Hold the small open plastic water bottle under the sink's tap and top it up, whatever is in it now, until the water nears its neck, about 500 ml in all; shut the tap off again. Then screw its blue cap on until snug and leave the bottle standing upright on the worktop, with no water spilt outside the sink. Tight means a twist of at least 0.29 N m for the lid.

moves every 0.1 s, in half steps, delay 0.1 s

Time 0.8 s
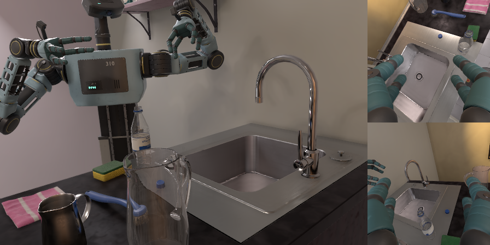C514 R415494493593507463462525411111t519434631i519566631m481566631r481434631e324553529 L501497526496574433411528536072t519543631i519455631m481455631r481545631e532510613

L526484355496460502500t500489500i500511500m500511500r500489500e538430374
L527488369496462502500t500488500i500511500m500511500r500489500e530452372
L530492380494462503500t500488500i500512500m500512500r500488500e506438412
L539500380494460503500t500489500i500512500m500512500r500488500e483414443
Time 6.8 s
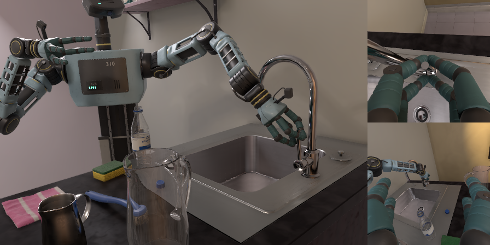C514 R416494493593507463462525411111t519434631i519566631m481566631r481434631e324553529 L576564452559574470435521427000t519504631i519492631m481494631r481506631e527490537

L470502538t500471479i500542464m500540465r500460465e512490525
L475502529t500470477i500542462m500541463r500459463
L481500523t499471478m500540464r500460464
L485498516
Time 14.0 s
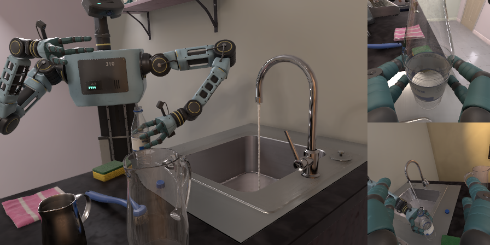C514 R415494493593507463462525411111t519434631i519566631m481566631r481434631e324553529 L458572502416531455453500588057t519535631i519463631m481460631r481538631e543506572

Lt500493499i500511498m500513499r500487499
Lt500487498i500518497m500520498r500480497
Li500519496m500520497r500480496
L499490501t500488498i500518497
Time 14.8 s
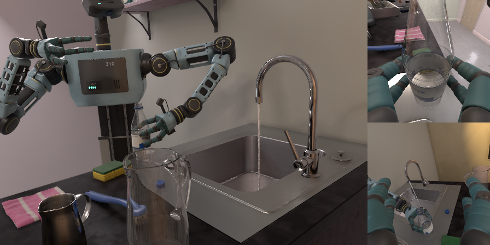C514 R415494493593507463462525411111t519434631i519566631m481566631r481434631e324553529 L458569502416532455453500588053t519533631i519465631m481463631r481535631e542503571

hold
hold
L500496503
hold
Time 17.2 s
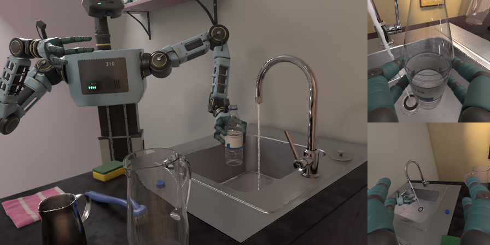C514 R415494493593507463462525411111t519434631i519566631m481566631r481434631e324553528 L543577506516532407402500482053t519533631i519465631m481463631r481535631e537489589

L596512453
L571502454500492500500
L548498463
L525496479
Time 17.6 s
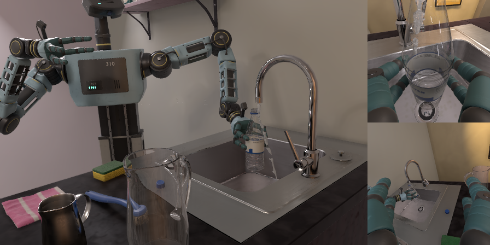C514 R415494493593507463462525411111t519434631i519566631m481566631r481434631e324553529 L558580499525532409404499473053t519533631i519465631m481463631r481535631e540495587

Lt500487498i500520496m500521496r500479496
hold
hold
hold
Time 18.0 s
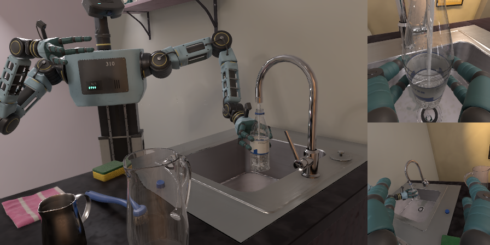C514 R415494493593507463462525411111t519434631i519566631m481566631r481434631e324553529 L560580498526532409404499473052t519533631i519465631m481463631r481535631e540496586

L499498501
hold
hold
hold
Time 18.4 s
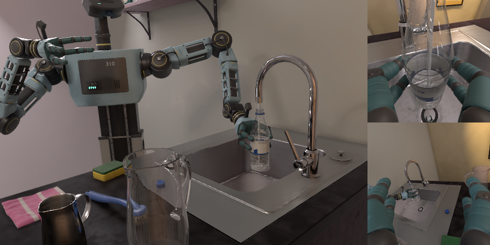C514 R415494493593507463462525411111t519434631i519566631m481566631r481434631e324553529 L561580497526532409404499473052t519533631i519465631m481463631r481535631e540496586

hold
hold
hold
hold
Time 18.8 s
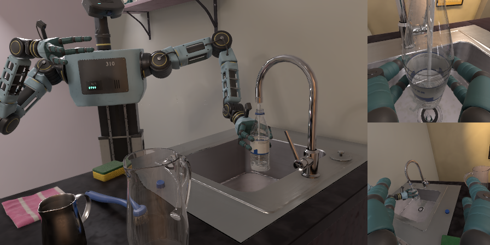C514 R415494493593507463462525411111t519434631i519566631m481566631r481434631e324553529 L561580497526532409404499473052t519533631i519465631m481463631r481535631e540496586

hold
hold
hold
hold
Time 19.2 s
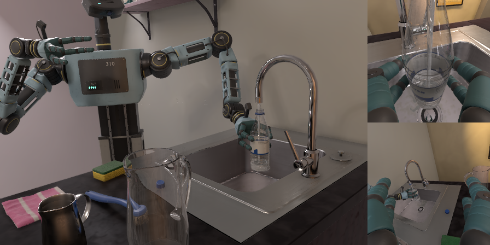C514 R415494493593507463462525411111t519434631i519566631m481566631r481434631e324553529 L561580497526532409404499473052t519533631i519465631m481463631r481535631e540496586

hold
hold
hold
hold
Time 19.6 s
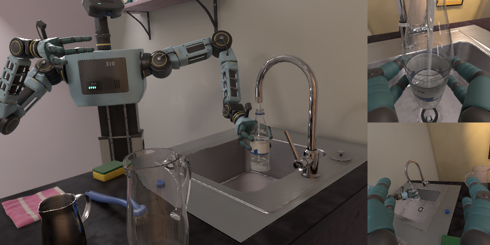C514 R415494493593507463462525411111t519434631i519566631m481566631r481434631e324553529 L561580497526532409404499473052t519533631i519465631m481463631r481535631e540496586

hold
hold
hold
hold
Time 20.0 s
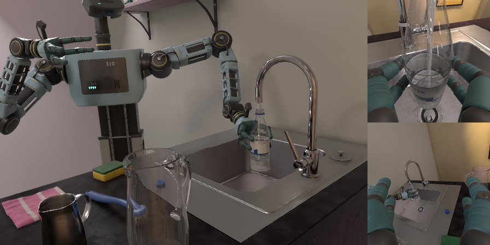C514 R415494493593507463462525411111t519434631i519566631m481566631r481434631e324553529 L561580497526532409404499473052t519533631i519465631m481463631r481535631e540496586

hold
hold
hold
hold
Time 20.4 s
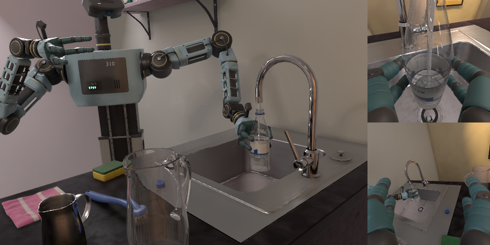C514 R415494493593507463462525411111t519434631i519566631m481566631r481434631e324553529 L561580497526532409404499473052t519533631i519465631m481463631r481535631e540496586

hold
hold
hold
hold
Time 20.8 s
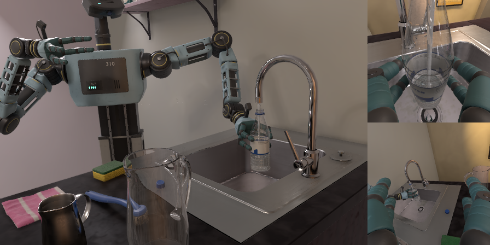C514 R415494493593507463462525411111t519434631i519566631m481566631r481434631e324553529 L561580497526532409404499473052t519533631i519465631m481463631r481535631e540496586

hold
hold
hold
hold
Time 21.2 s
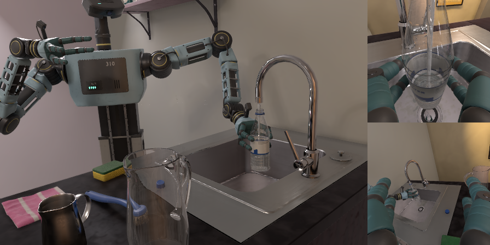C514 R415494493593507463462525411111t519434631i519566631m481566631r481434631e324553529 L561580497526532409404499473052t519533631i519465631m481463631r481535631e540496586

hold
hold
hold
hold
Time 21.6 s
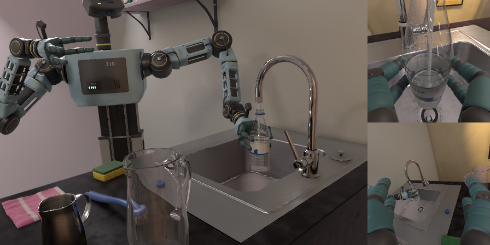C514 R415494493593507463462525411111t519434631i519566631m481566631r481434631e324553529 L561580497526532409404499473052t519533631i519465631m481463631r481535631e540496586

hold
hold
hold
hold
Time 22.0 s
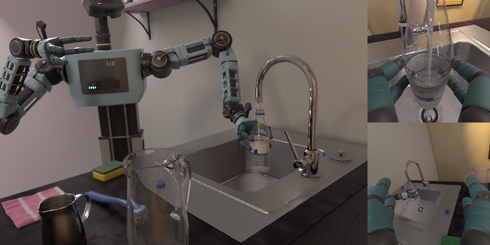C514 R415494493593507463462525411111t519434631i519566631m481566631r481434631e324553529 L561580497526532409404499473052t519533631i519465631m481463631r481535631e540496586

hold
hold
hold
hold
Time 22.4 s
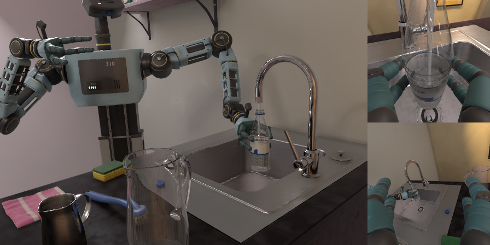C514 R415494493593507463462525411111t519434631i519566631m481566631r481434631e324553529 L561580497526532409404499473052t519533631i519465631m481463631r481535631e540496586

hold
hold
hold
hold
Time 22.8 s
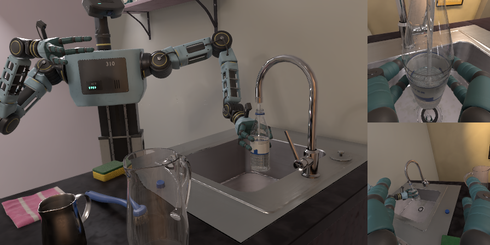C514 R415494493593507463462525411111t519434631i519566631m481566631r481434631e324553529 L561580497526532409404499473052t519533631i519465631m481463631r481535631e540496586

hold
hold
hold
hold
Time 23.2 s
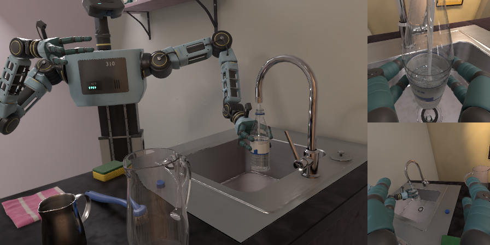C514 R415494493593507463462525411111t519434631i519566631m481566631r481434631e324553529 L561580497526532409404499473052t519533631i519465631m481463631r481535631e540496586

hold
hold
hold
hold
